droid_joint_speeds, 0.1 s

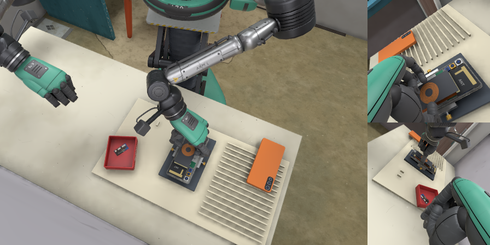R joints 89 64 -57 95 119 -74 -44, 536 -208 129, 5 19 -98, 27 94 20, 0, tips 21 44 80, 18 47 124, 6 44 74, -10 40 67, -23 39 60. L joints 130 17 -120 88 86 -93 140, 593 113 41, 14 -4 -99, -28 -96 0, 22, tips 17 -21 107, 17 -72 107, 6 -44 68, -10 -41 61, -22 -40 55. Torso joints 163. Base. Camera 836 132 720, -43 -6 -90, -18 98 2

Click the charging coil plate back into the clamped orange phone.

[0.00, 0.00, 0.00, 0.00, 0.00, 0.00, 0.00, 1.00, 0.000, 0.000, 0.000, 0.000, 0.000, 0.000, 0.000, 0.000, 0.000, 0.000, 0.000, 0.000, 0.000, 0.000, 0.000, -0.03, 0.00, -0.01, 0.01, -0.03, 0.04, -0.01, 0.81, 0.000, 0.000, 0.000, 0.000, 0.000, 0.000, 0.000, 0.000, 0.000, 0.000, 0.000, 0.000, 0.000, 0.000, 0.000, 0.000, 0.000, 0.000, 0.00]
